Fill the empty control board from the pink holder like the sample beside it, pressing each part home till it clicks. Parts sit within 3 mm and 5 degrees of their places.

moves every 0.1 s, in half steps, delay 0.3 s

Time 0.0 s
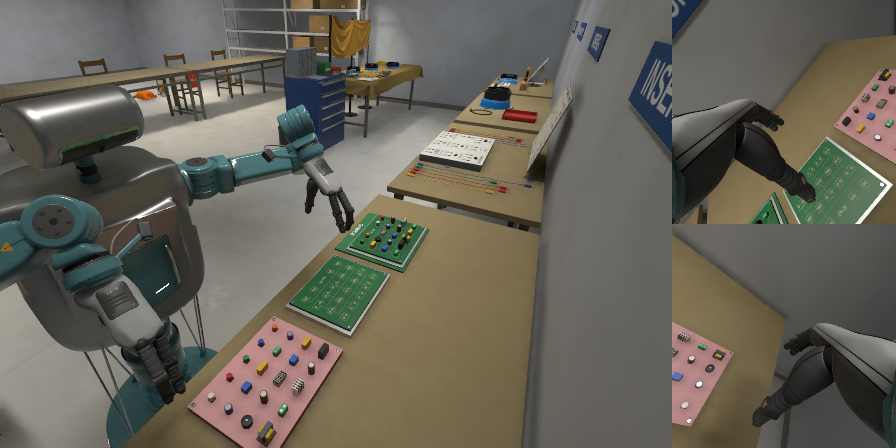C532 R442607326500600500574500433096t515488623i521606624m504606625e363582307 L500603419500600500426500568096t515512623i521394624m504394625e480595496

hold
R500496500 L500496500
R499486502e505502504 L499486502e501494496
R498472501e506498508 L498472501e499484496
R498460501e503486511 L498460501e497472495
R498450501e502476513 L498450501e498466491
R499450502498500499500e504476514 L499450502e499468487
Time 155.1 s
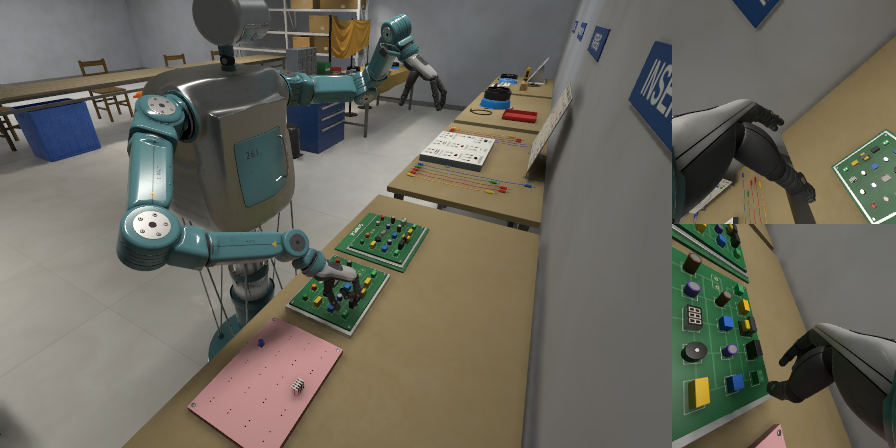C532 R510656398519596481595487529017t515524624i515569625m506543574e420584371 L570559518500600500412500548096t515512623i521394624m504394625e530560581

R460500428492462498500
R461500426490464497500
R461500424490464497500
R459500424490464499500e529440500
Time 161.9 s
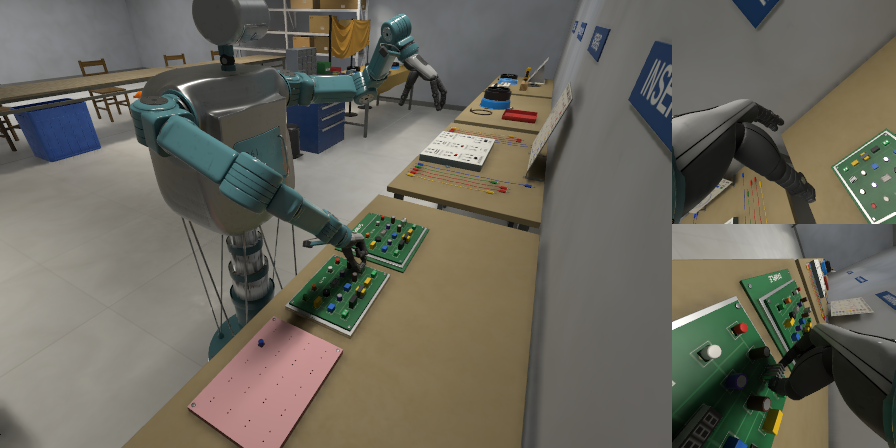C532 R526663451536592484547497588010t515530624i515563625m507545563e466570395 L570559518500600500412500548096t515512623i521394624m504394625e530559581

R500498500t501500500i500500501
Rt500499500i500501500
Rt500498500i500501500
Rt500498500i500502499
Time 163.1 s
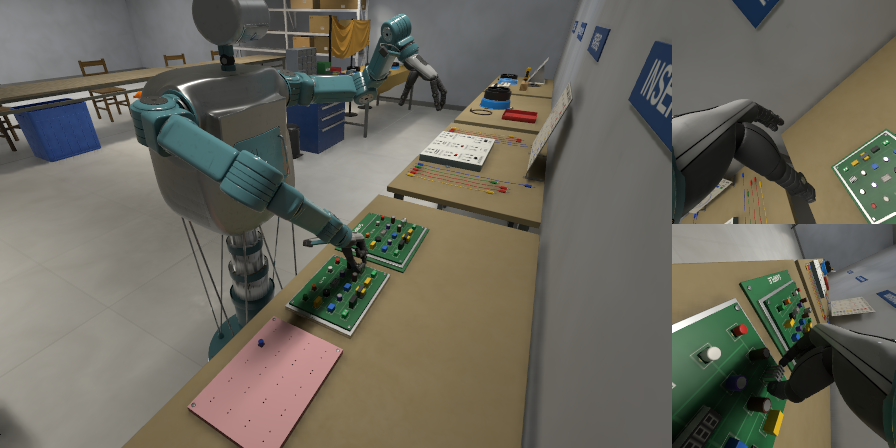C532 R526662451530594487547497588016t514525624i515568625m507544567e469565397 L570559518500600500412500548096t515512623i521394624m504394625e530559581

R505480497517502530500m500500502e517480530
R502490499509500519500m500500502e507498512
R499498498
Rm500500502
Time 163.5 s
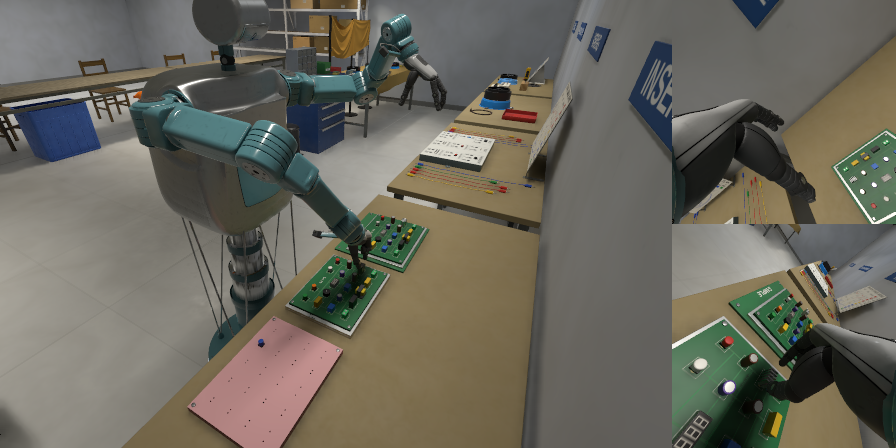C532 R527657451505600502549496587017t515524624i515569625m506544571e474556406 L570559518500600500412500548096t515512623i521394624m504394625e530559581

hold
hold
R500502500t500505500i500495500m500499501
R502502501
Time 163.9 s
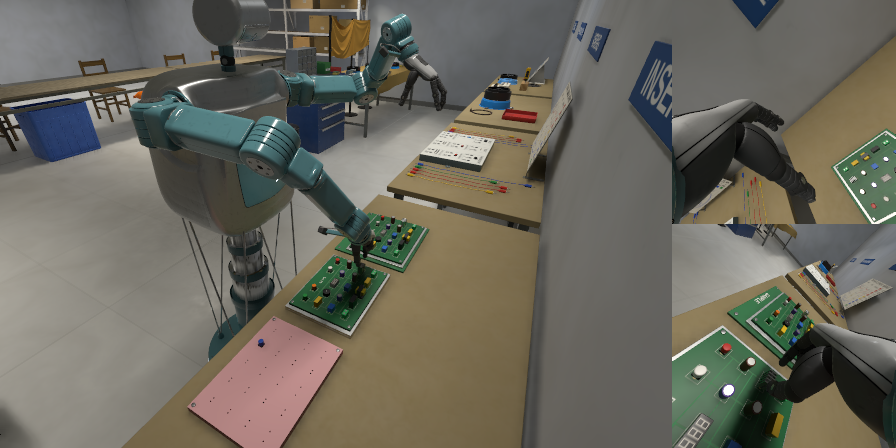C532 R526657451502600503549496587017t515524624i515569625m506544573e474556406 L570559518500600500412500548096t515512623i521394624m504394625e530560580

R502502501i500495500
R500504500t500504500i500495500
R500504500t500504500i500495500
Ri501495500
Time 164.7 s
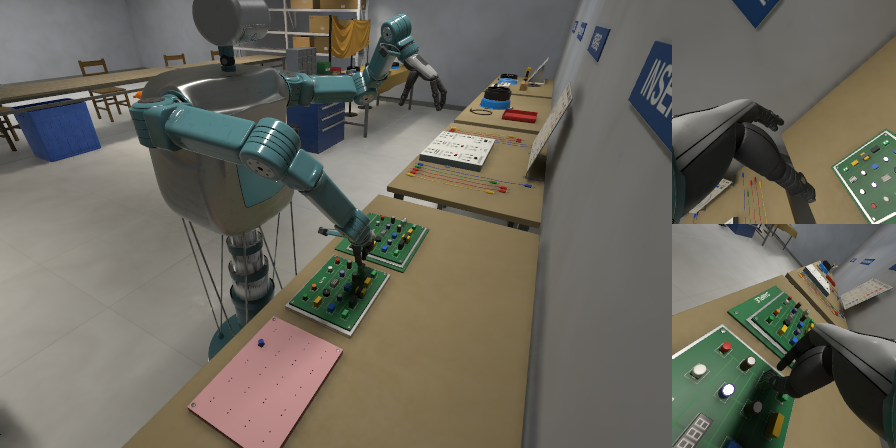C532 R526658451502600503549496587003t515533624i516559626m506543574e474557406 L570559518500600500412500548096t515512623i521394624m504394625e530560580

R500502500t500504500
R500504500t500504500
R500508500t500505500
R500510500t500505500
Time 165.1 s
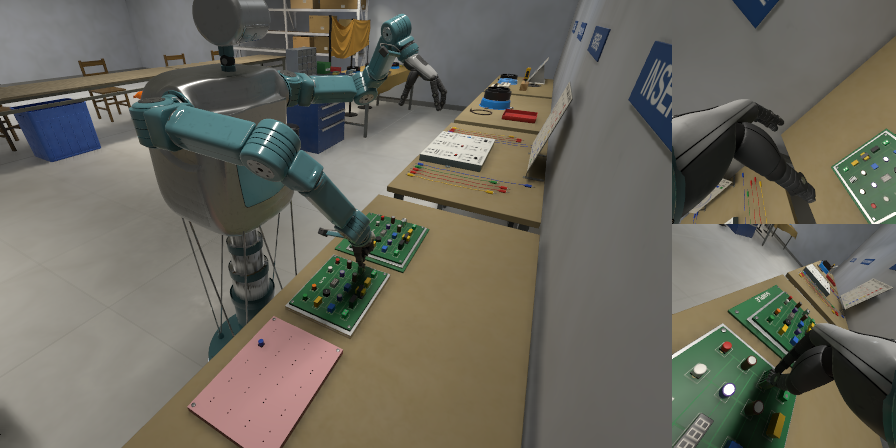C532 R527659451502600503549496587000t515538624i516552626m506543574e474558406 L570559518500600500412500548096t515512623i521394624m504394625e530560580

R498516499t501503499i501496499m500500499
R496522499m500500498
R496530499t500502499m500500497
R496536499
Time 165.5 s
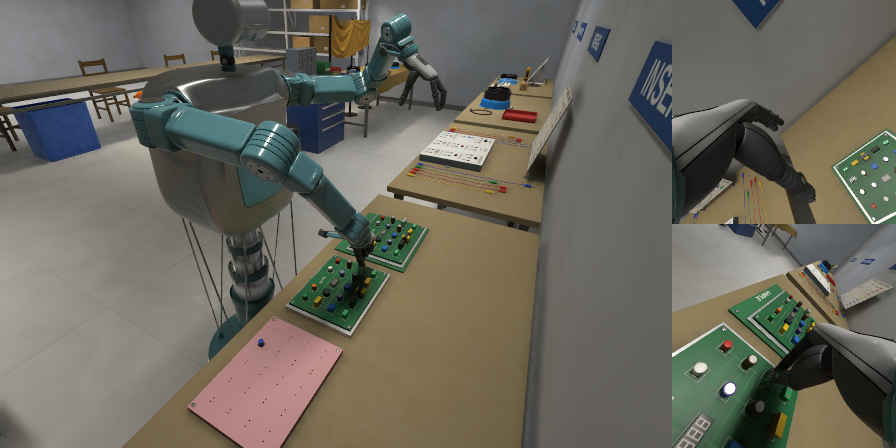C532 R527659451502600503549496587000t515540625i516553626m506543574e474559406 L570559518500600500412500548096t515512623i521394624m504394625e530560580

R494536498i500496499m500500498
R494534500
R498516501
R501498502501502502500
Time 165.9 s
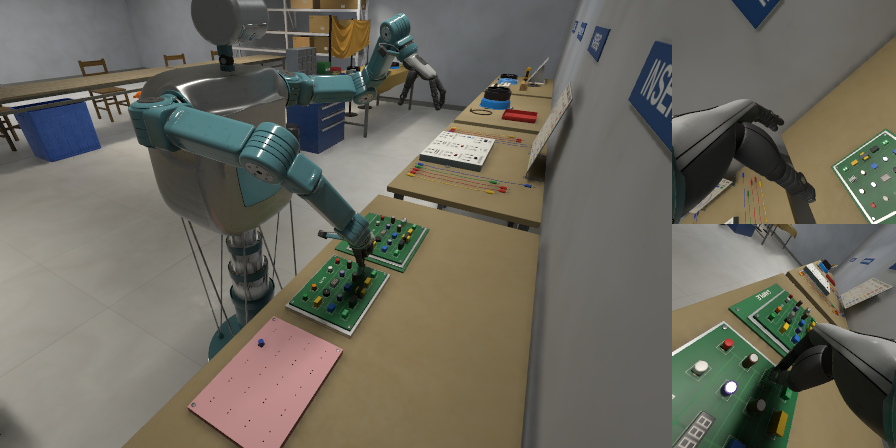C532 R526660451502600503549496587000t515541624i517552626m506543571e474559406 L569559518501600500412501548096t515512623i521394624m504394625e530560581

R504490501502516501500
R506488500501530498500
R507492496501538498500
R510496494500540500500
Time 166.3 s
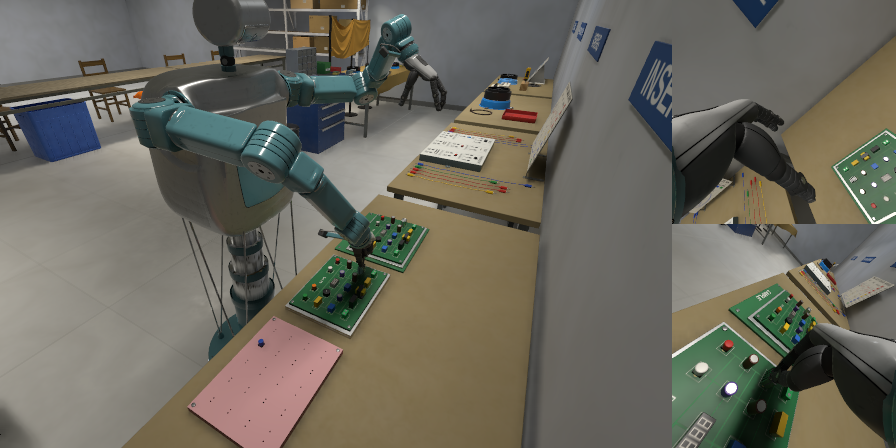C532 R527659451501600503552497585000t515540625i517552626m506543571e474558406 L570560518500600500412500548096t515512623i521394624m504394625e531560580

R510498494500540500500
R510498494500540500500
R508500494500540500500
R510500494500538500500
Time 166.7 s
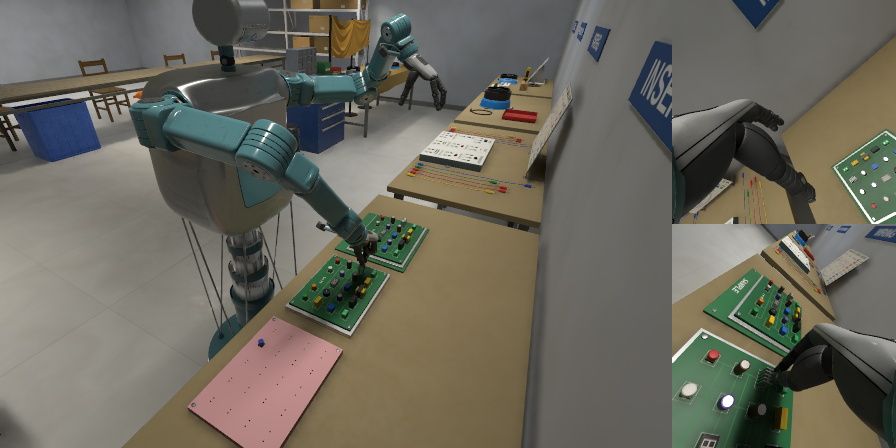C532 R529658450502600502574497567000t515540625i517551626m506543571e473557403 L570559518500600500412500548096t515512623i521394624m504394625e531560580

R510502494500538500500e488528484
R510502494500540500500e481540478
R508502494500540500500e477550477
R508502494501538498500e480554484
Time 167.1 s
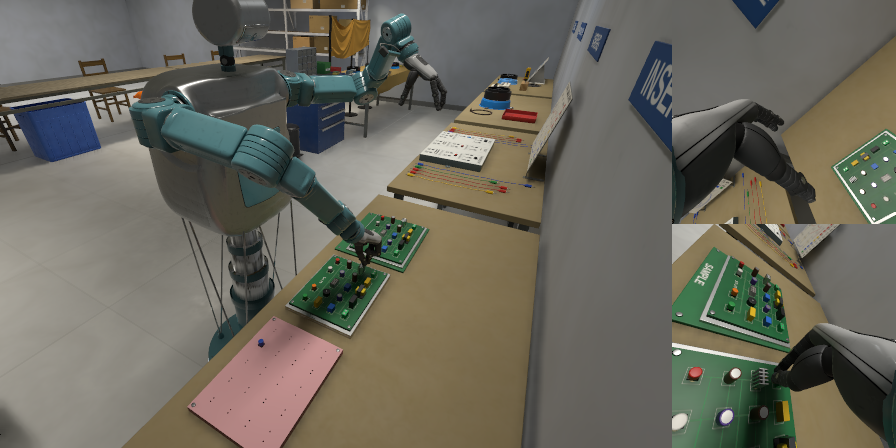C532 R531658449503600502590497544000t515540625i517551626m506543571e471560400 L570559518500600500412500548096t515512623i521394624m504394625e530560580

R510502494498538499500e478558490
R510502493498540499500e480558496
R510504494500540500500
R510504494501540498500
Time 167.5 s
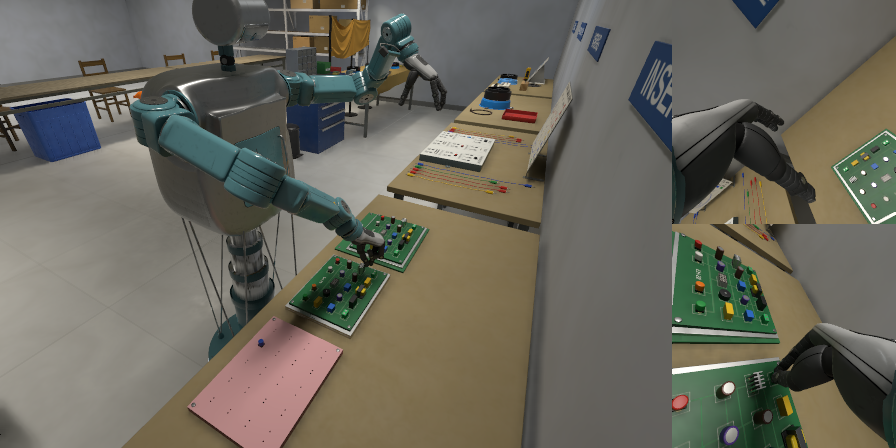C532 R533658447503600500599497513000t515540625i517551626m506543571e467571397 L570559518500600500412500548096t515512623i521394624m504394625e530559581

R510504494501538498500
R510506494498538499500
R507508498500538500500
R507508498500540500500
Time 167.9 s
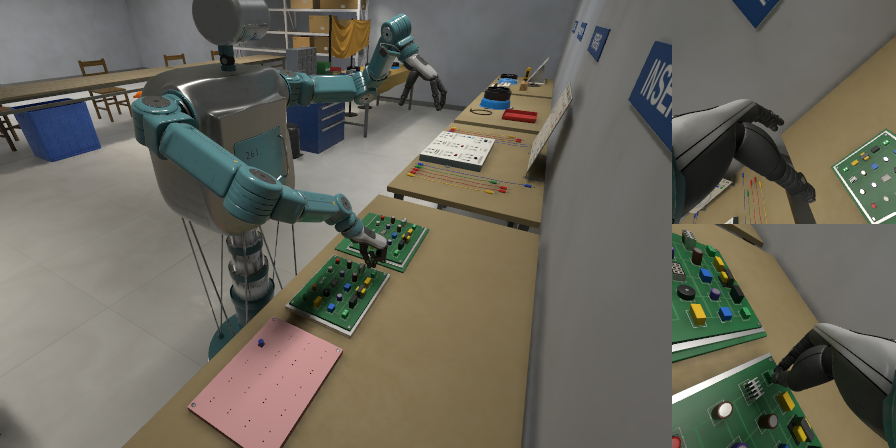C532 R534659446504600500599496488000t515540625i517551626m506543571e466579399 L570559518500600500412500548096t515512623i521394624m504394625e530560581

R502510499500540500500e512516532
R502510499498536499500
R500512500498522499500
R500512500500508500500i501497499
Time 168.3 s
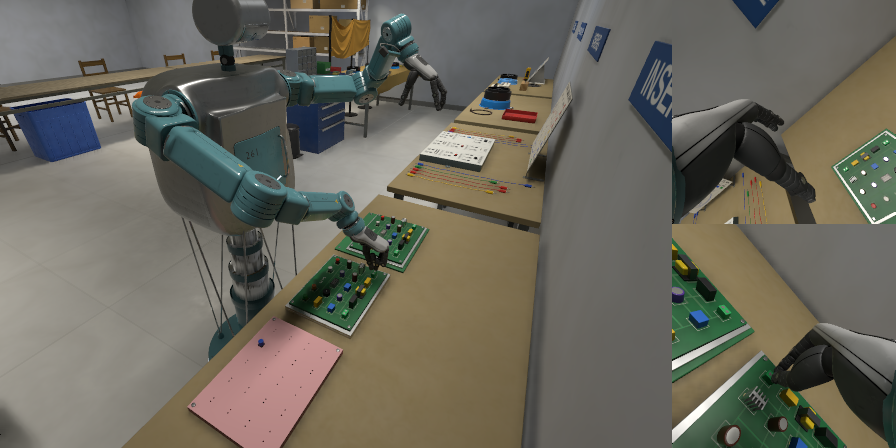C532 R536661445503600499590497457000t515540625i517551626m506543571e467583405 L570559518500600500412500548096t515512623i521394624m504394625e530559581

R498516499500502500500
R496518501
R494524500
R494526500i500496499
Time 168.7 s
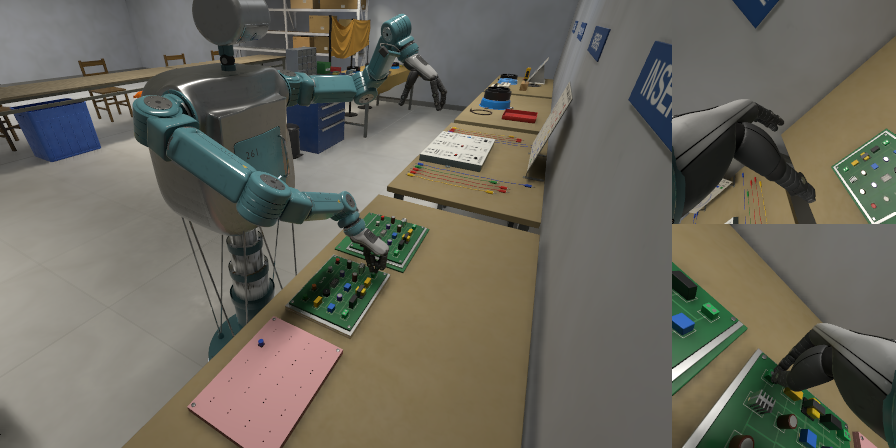C532 R536663445503600499587496451000t515540625i517551626m506543571e468585408 L570559518500600500412500548096t515512623i521394624m504394625e530559581

R498510499
R501492496
R496482484
R487478473e493480467
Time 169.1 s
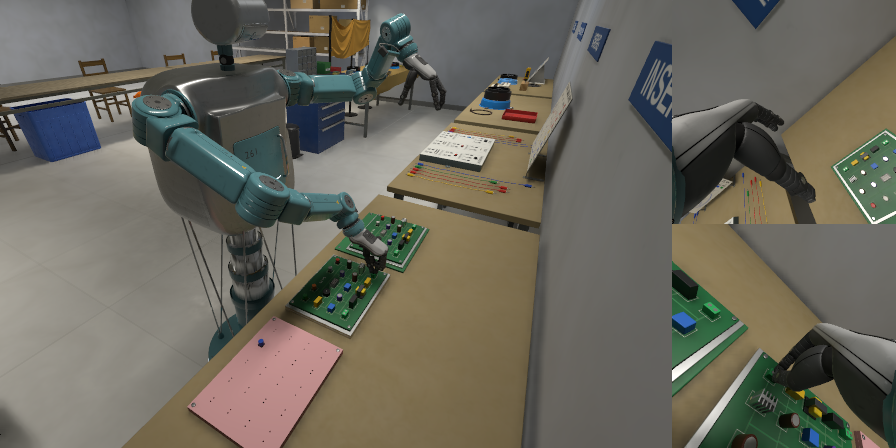C532 R535663446504600498587496451000t514541624i516552626m506543571e468586408 L570559518500600500412500548096t515512623i521394624m504394625e530560581

R477486462e486480461
R477496458
R483502466
R488508478
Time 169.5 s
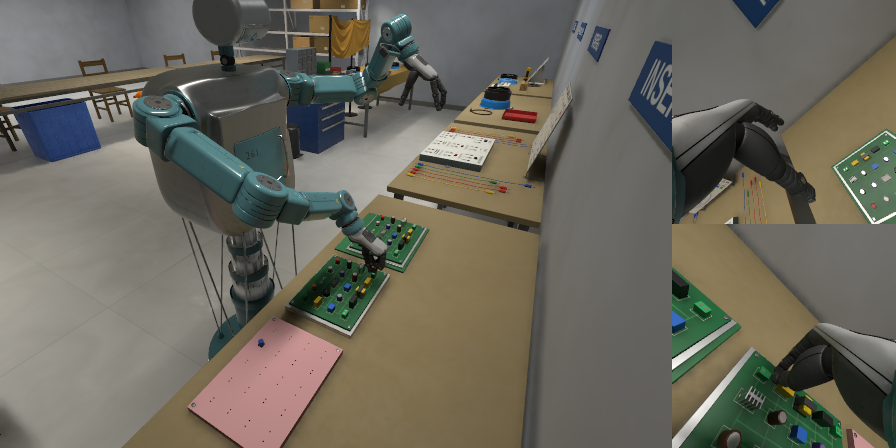C532 R532660440503600498587496451000t515540625i517551626m506543571e466583402 L570559518500600500412500548096t515512623i521394624m504394625e530560581

R493510490
R497512495
R498516499
R496520501
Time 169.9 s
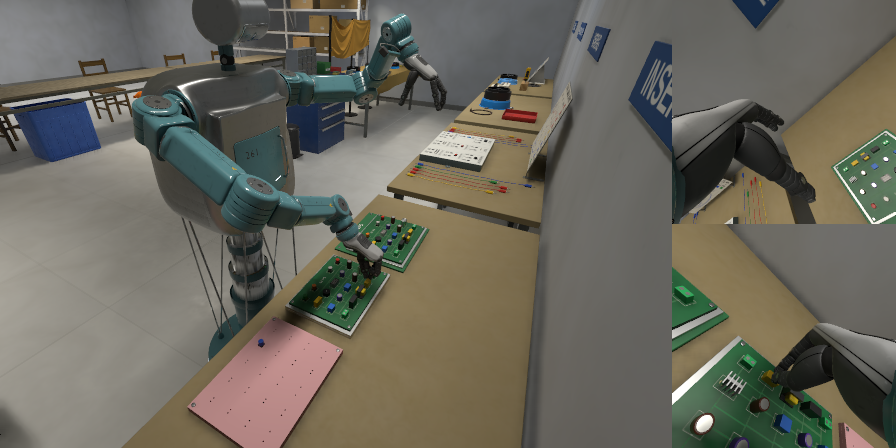C532 R530661435503600498587496451000t515540625i517551626m506543571e463582398 L570559518500600500412500548096t515512623i521394624m504394625e530559581

R492528500
R492534500
R492536498
R493532496
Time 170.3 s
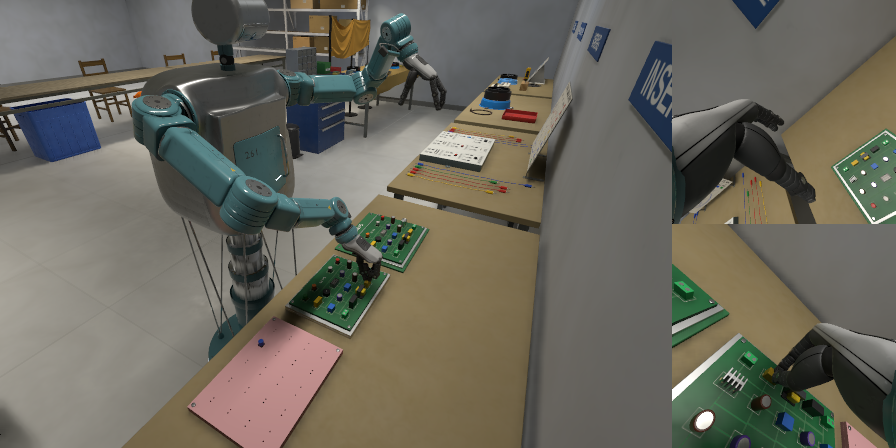C532 R530662436504600498587496451000t514541624i517551626m506543571e463584398 L570559518500600500412501548096t515512623i521394624m504394625e530559581

R497512497
R501492496e505488497
R503486497
R502484499
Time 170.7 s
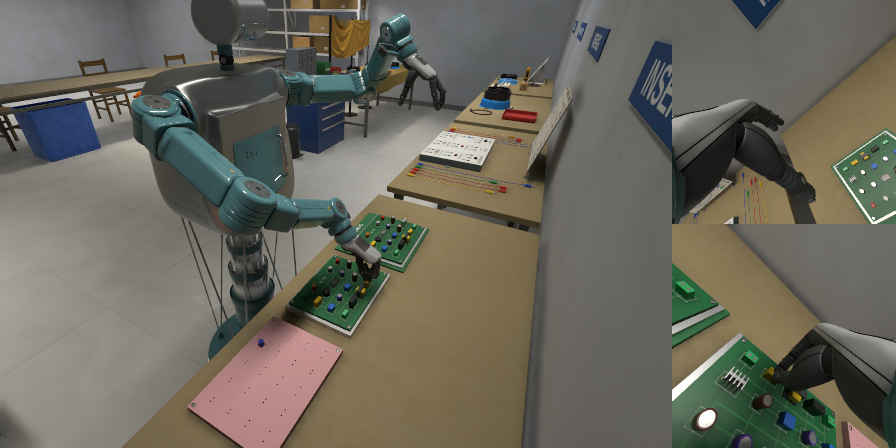C532 R530662436504600498587496451000t514541624i516552626m506543571e462584398 L570559518500600500412500548096t515512623i521394624m504394625e530560581

Rt501503499
hold
hold
hold
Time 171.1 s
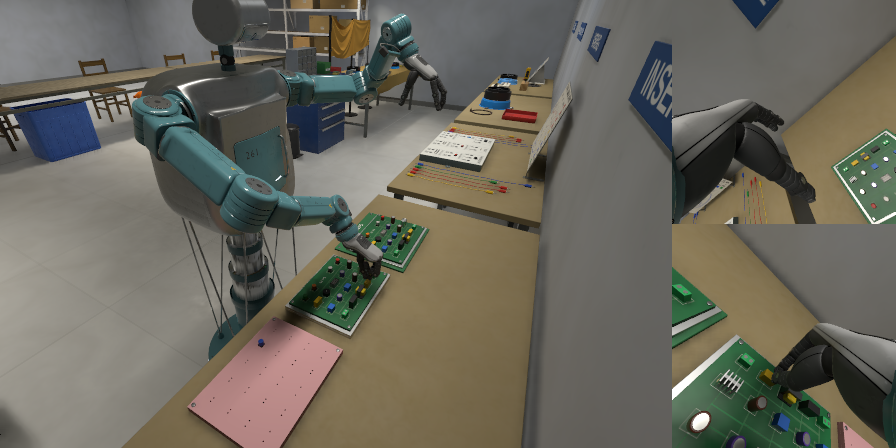C532 R530660435503600498587496451000t515540625i517551626m506543571e463582397 L570559518500600500412500548096t515512623i521394624m504394625e530559581

hold
R495494495
R490488485
R483490466
R476496454
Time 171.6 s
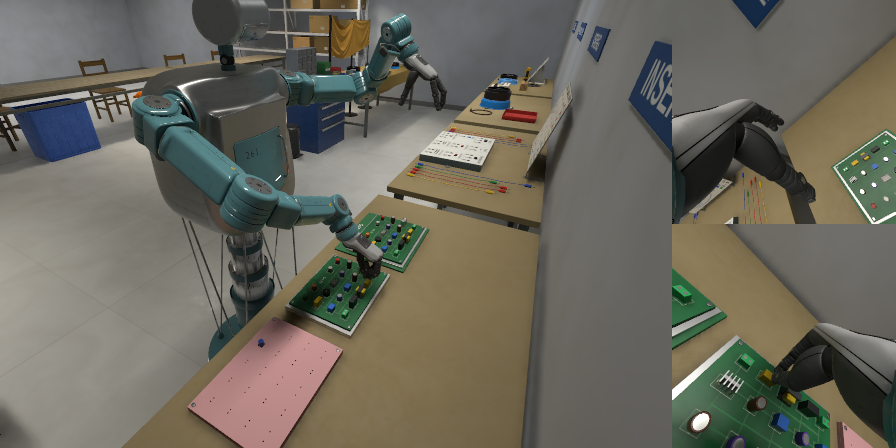C532 R530659435503600498587497451000t515540624i517551626m506543571e463581397 L570559518500600500412500548096t515512623i521394624m504394625e530559581

R477502458
R483506470e483494479
R492510485e494496492
R497512495
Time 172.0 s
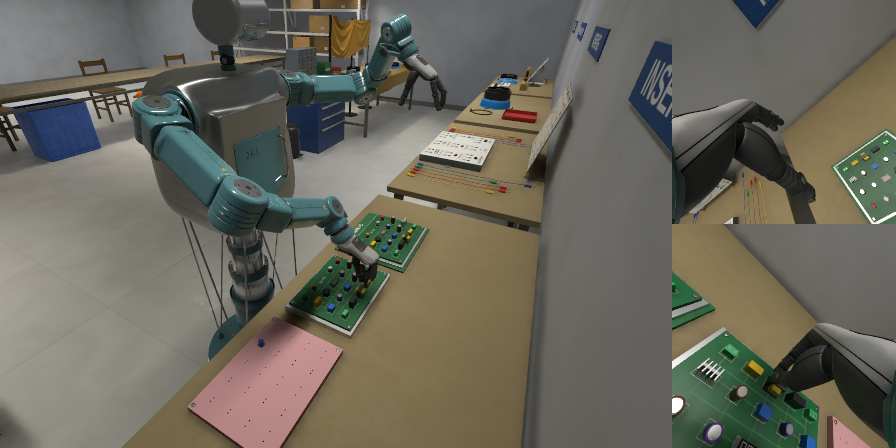C532 R526658427503600499587496451000t515540624i517551626m506543571e458580390 L570559518500600500412500548096t515512623i521394624m504394625e530559581

R496518499
R494522500i501497499
R492528500t501502499
R492536498t501502500
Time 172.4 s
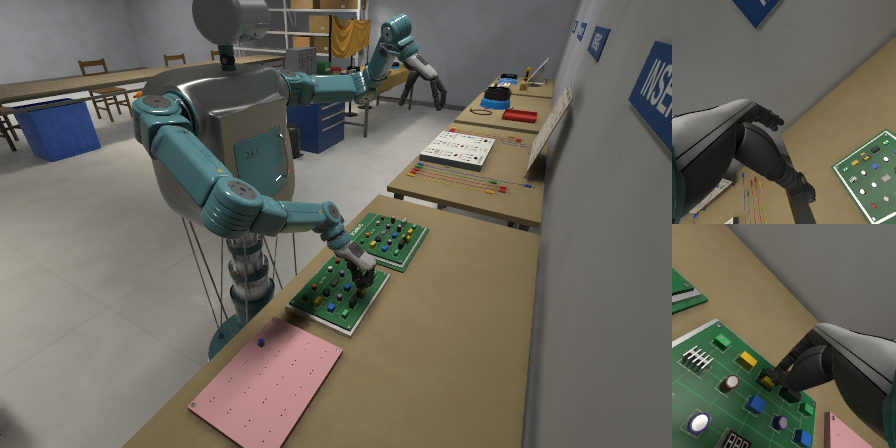C532 R525660425503600498587496451000t515540624i517551626m506543571e457580389 L570559518500600500412500548096t515512623i521394624m504394625e530559581

R490536497t501502500
R492532498
R497512497
R501492496i500496499
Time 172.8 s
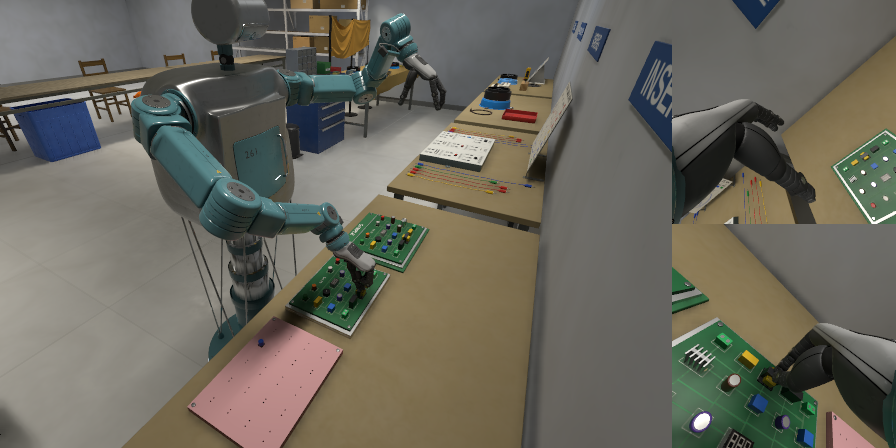C532 R524661426505600498587495451000t514542624i517552626m506543571e456581389 L569559518501600500412501548096t515512623i521394624m504394625e530559581

R496486484e496484486
R487484471e486480477
R477490462e475484470
R477498458
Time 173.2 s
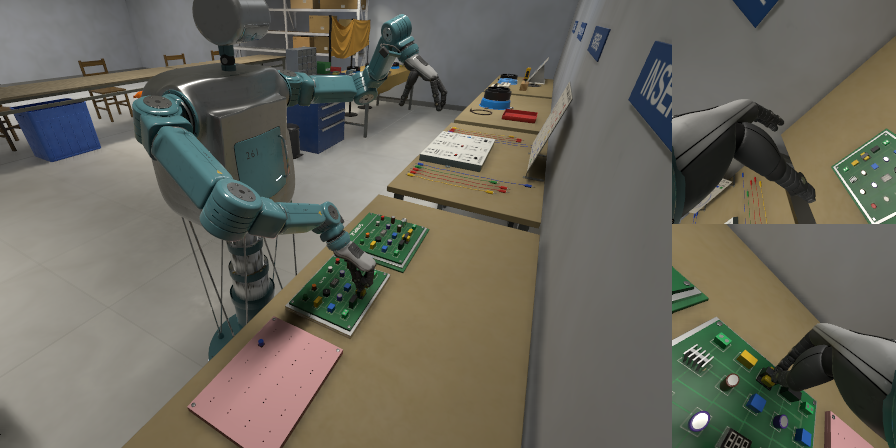C532 R524659423503600498587496451000t515540625i517551625m506543571e456580388 L570560518500600500412500548096t515512623i521394624m504394625e530560581

R483506466
R490508478
R494510492
R497512497
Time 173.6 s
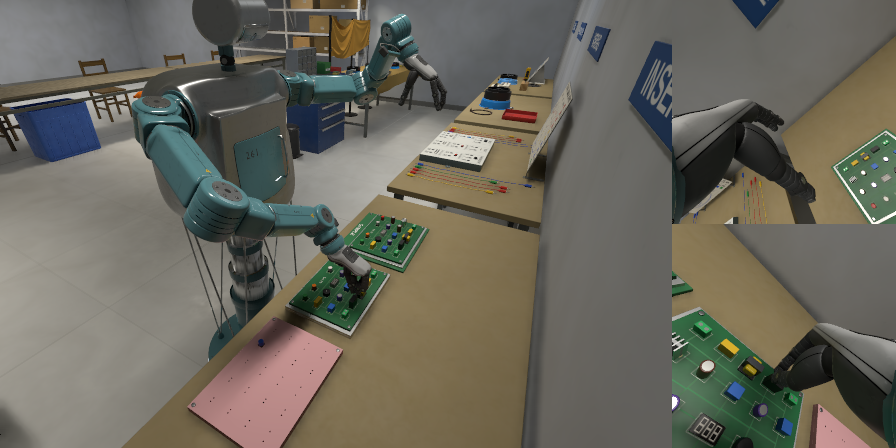C532 R520658416503600498587496451000t515540625i517551625m506543571e451577382 L570559518500600500412500548096t515512623i521394624m504394625e530560581

R496518499
R494522500
R492530500
R490538497
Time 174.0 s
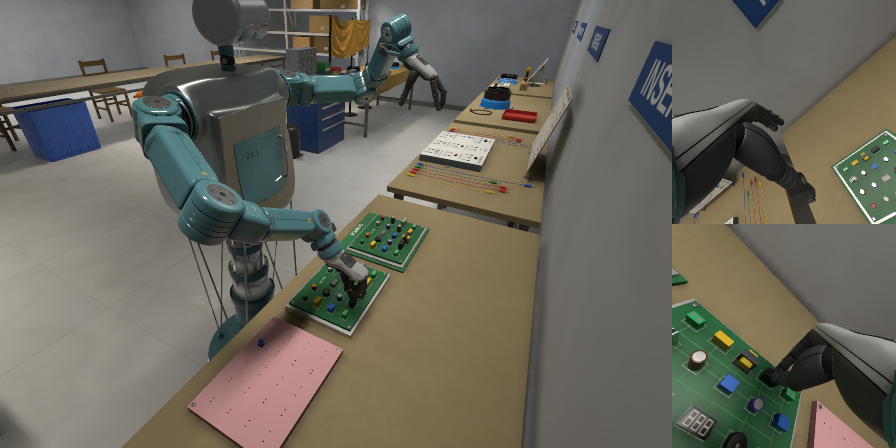C532 R519660415503600498587496451000t514540625i517551625m506543571e450578382 L570559518500600500412500548096t515512623i521394624m504394625e530559581

R490538497
R491534495
R497514495e506498502
R502492494
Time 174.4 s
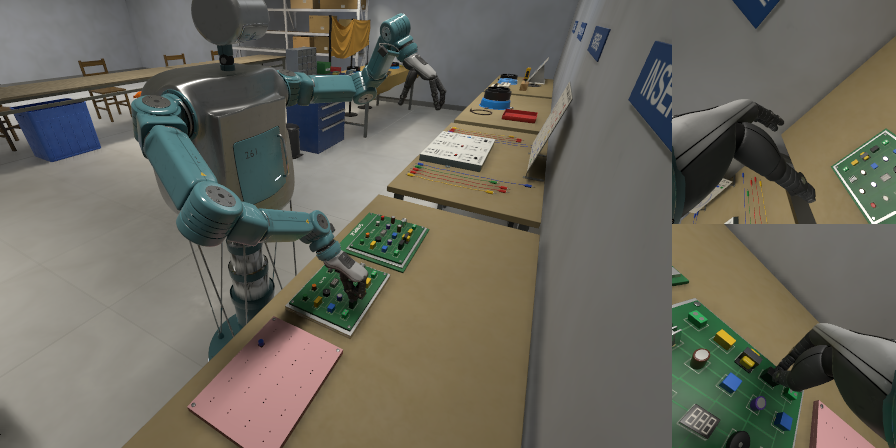C532 R518661416505600498587495452000t514542624i516552626m506543571e449580382 L569559518501600500412501548096t515512623i521394624m504394625e530560581

R497486482
R486486469
R476496460
R475506457
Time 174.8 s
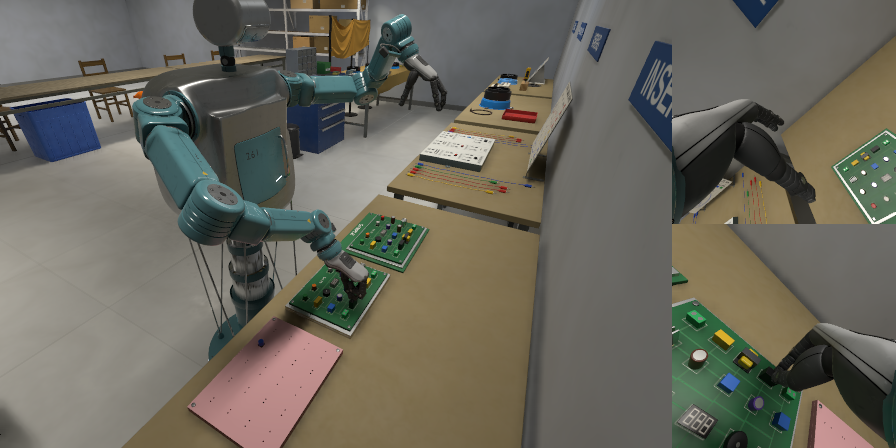C532 R518659414503600498587497451000t515540625i517551626m506543571e449577381 L571560518500600500412500548096t515512623i521394624m504394625e531560580

R483514466
R491518481e491500495
R496518493
R498514499
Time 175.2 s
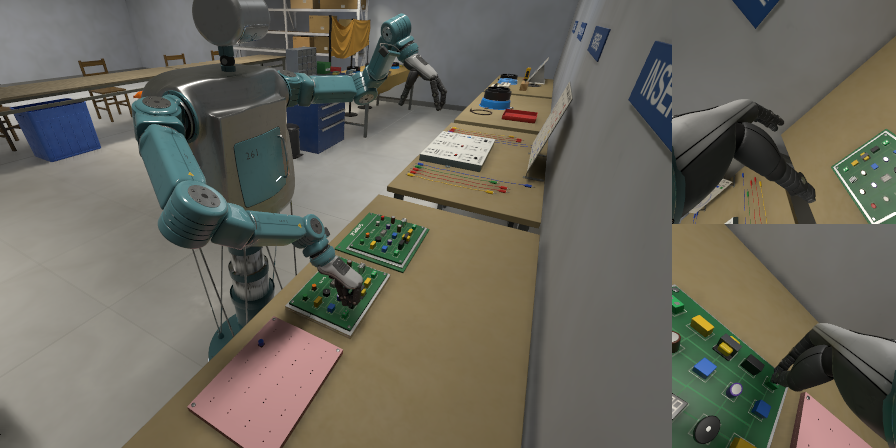C532 R514660406503600498587497451000t515540625i517551626m506543571e443577376 L570559518500600500412500548096t515512623i521394624m504394625e531560580

R496516501
R496518499
R492526500
R492528500
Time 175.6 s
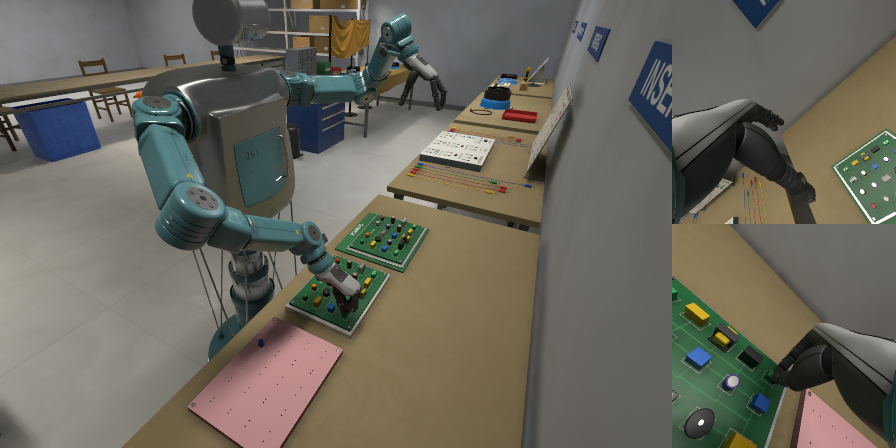C532 R513663405503600498587496451000t514540625i517551626m506543571e442577377 L570559518500600500412500548096t515512623i521394624m504394625e530560581

R496510499
R498492499
R482486512
R460484522e486492490
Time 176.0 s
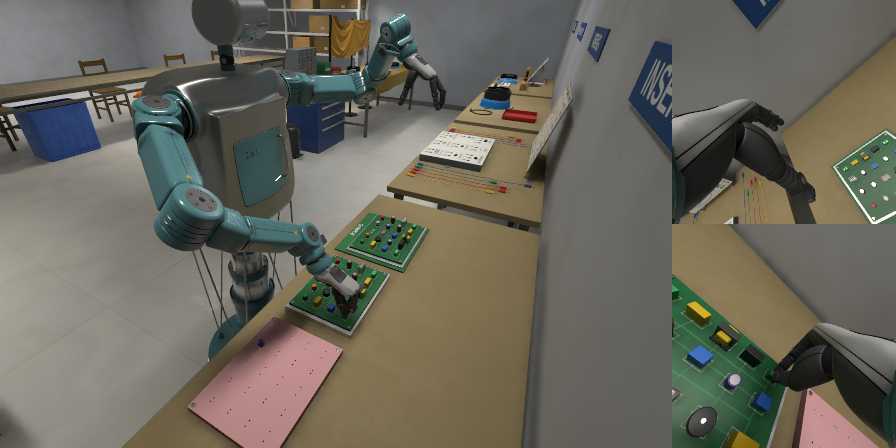C532 R513663405504600498587496451000t514542624i516552626m506543571e442578377 L570559518500600500412501548096t515512623i521394624m504394625e530560581

R455494527
R465502521
R478510510
R491512504
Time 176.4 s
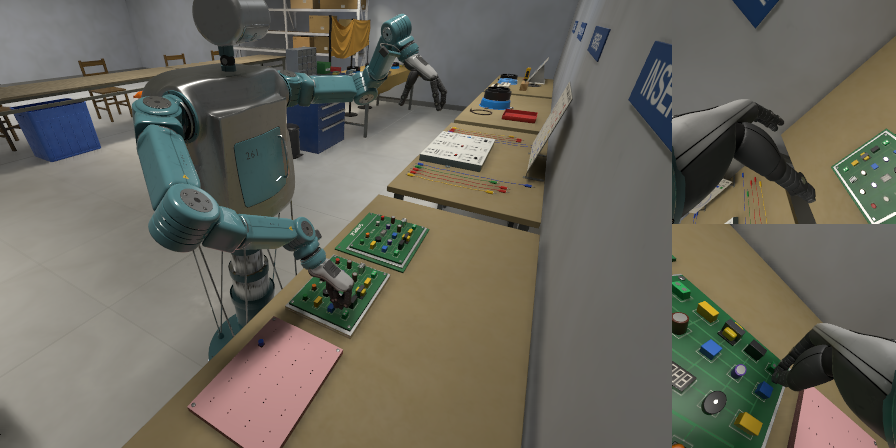C532 R507661409503600498587496451000t514540625i517551626m506543571e440577375 L570559518500600500412500548096t515512623i521394624m504394625e530560580

R496516501
R496520501
R494528500i501495498
R492534498
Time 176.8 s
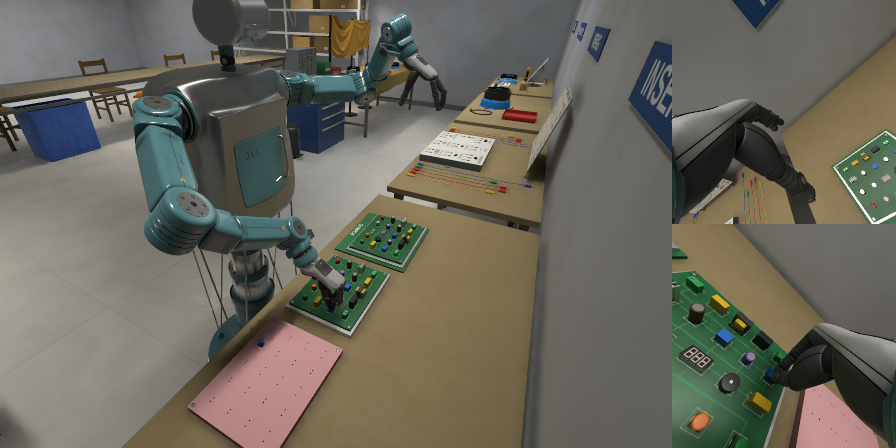C532 R504663410504600498587496451000t514540624i517551626m506543571e438579375 L570559518500600500412500548096t515512623i521394624m504394625e530560580

R490534497
R492532498
R499512498
R503492497e507488498
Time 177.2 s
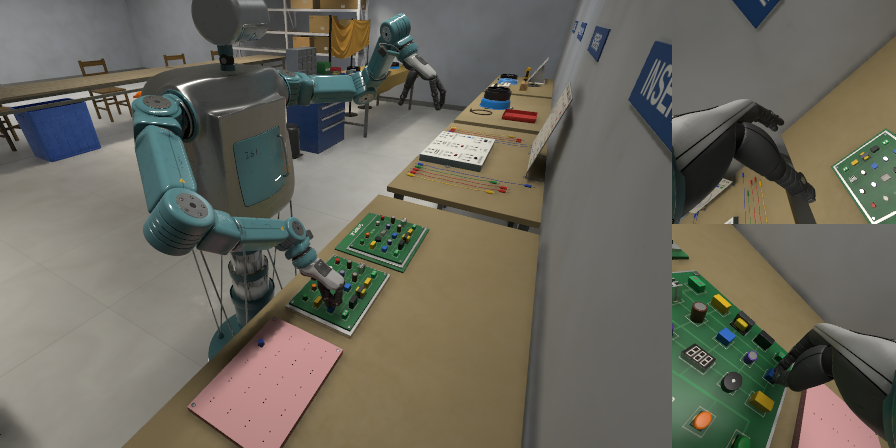C532 R504663411505600498587495451000t514541624i517553626m506543571e438580375 L570559518500600500412501548096t515512623i521394624m504394625e530560581

R504486499e507484498
R504484501
Ri501496499
Ri500497499
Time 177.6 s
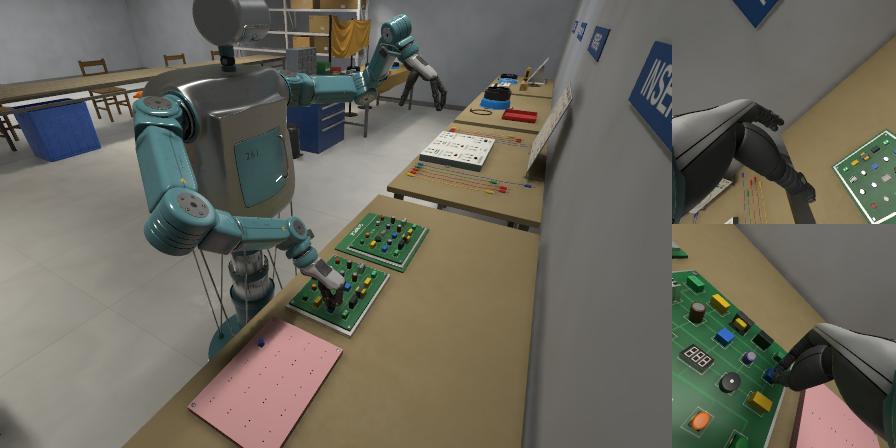C532 R504662410503600498587497451000t515540625i517551625m506543571e439578375 L570560518500600500412500548096t515512623i521394624m504394625e531560580

hold
Ri500496499
hold
R503500505
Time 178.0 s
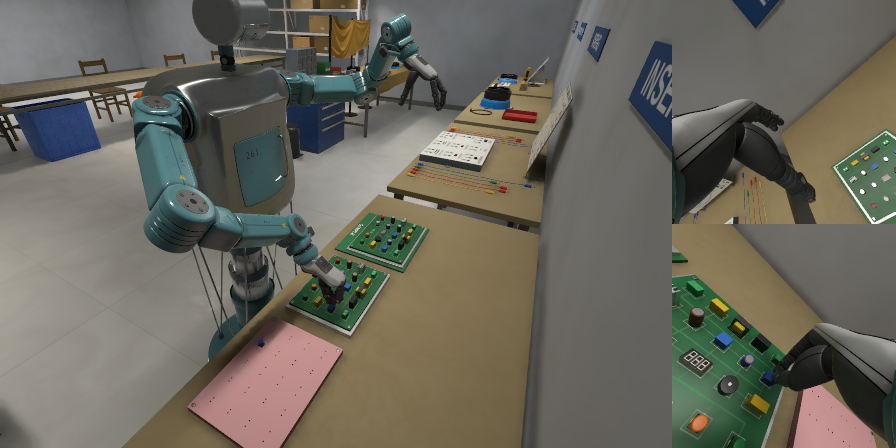C532 R504661410503600498587497451000t515540625i517551625m506543571e439577375 L570559518500600500412500548096t515512623i521394624m504394625e530560581

R507500512
R515500527
R521500541
R523502544
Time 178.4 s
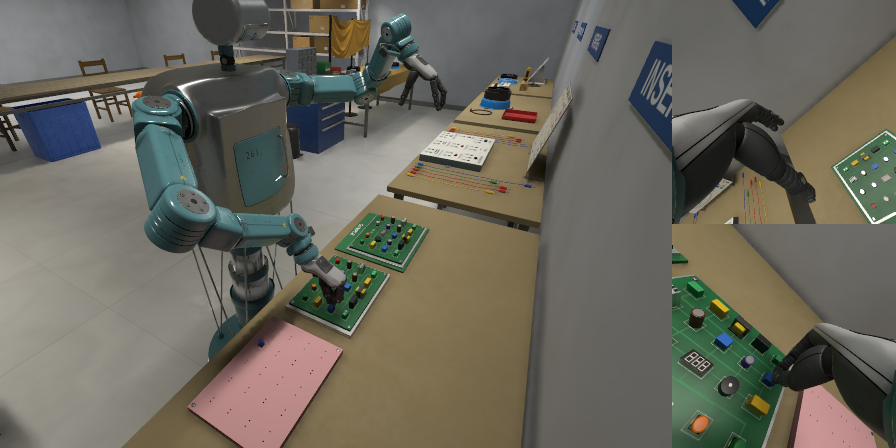C532 R505660411503600498587497451000t515540625i517551626m506543571e440578375 L570559518500600500412500548096t515512623i521394624m504394625e530560581

R520506533
R511510520t501503499i501497499
R504512507e510504509
R499510502500492500500e502496501
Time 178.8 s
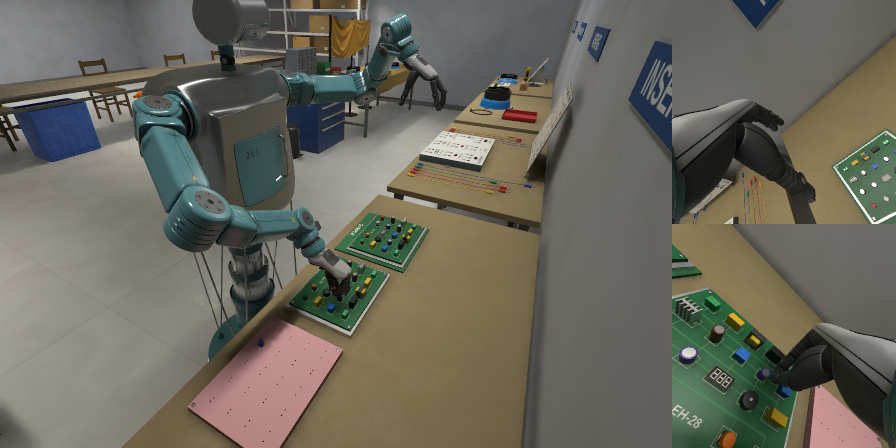C532 R509661419503600498587497451000t515540625i517551626m506543571e446581380 L570559518500600500412500548096t515512623i521394624m504394625e530560581

R498506499500476500500t501502499i500501500e493488490
R498504499500466500500m500500501
R498504499500462500500t501503499i499500500m500500502
R498504499500460500500t501504500i500499500
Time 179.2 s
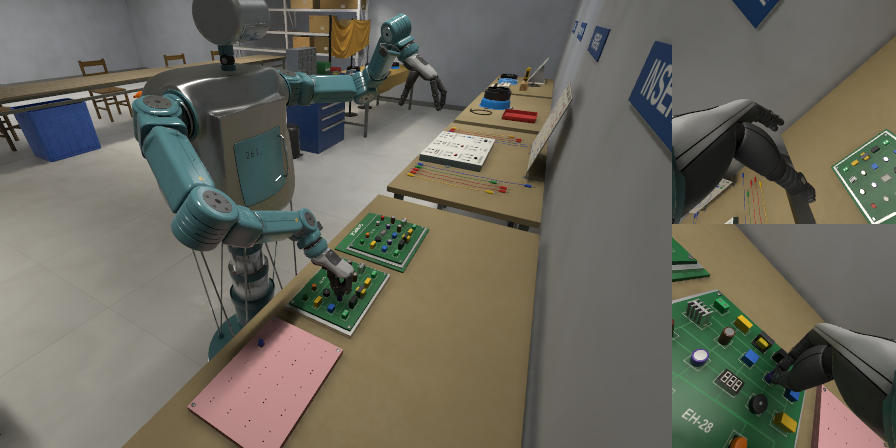C532 R510662420503600498591496458000t515539625i517550625m506543571e446580380 L570559518500600500412500548096t515512623i521394624m504394625e530559581

R498504499500460500500t500505499i500498499
R499504498500474500500m500500499
R501504498502500501500e502498501
R499504498502522501500m500500498e508508509
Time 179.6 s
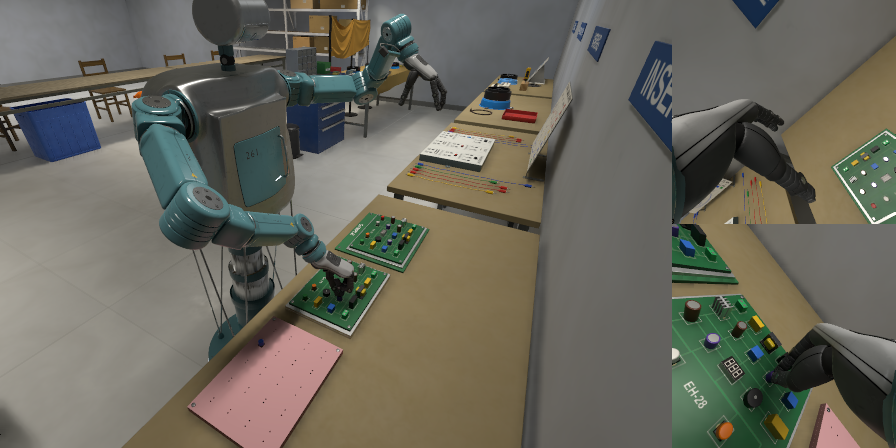C532 R510662421504600499599496484000t515540625i517551626m506543572e443577377 L570559518500600500412500548096t515512623i521394624m504394625e530559581

R498504499500528500500
R498504499500530500500t501504499
R498504499500530500500i501494498
R498508499500524500500
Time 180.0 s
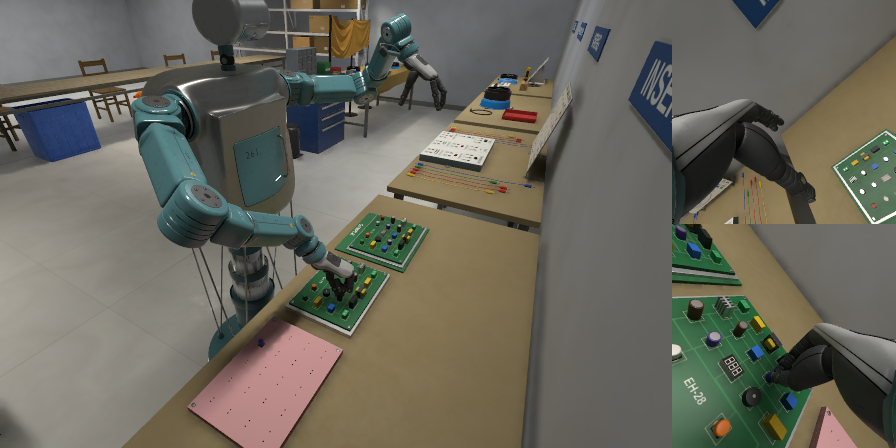C532 R510662420504600499597496476000t514540624i517552625m506543571e444577378 L570559518500600500412500548096t515512623i521394624m504394625e530559581

R498512499
R494520498
R492526498
R494518498
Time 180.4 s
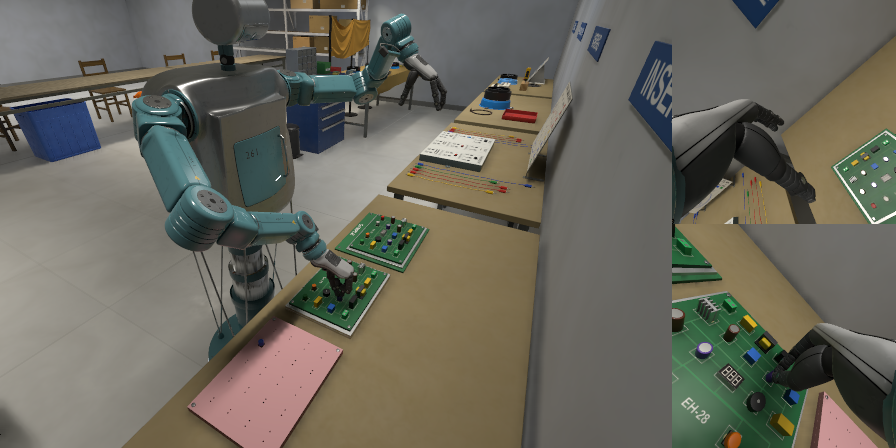C532 R510663420504600499592496461000t514540624i517551625m506543570e445580380 L570559518500600500412500548096t515512623i521394624m504394625e530559581

R499500498
R507488506499504502500e513490504
R515486521499508502500
R519488535500510500500i501496499
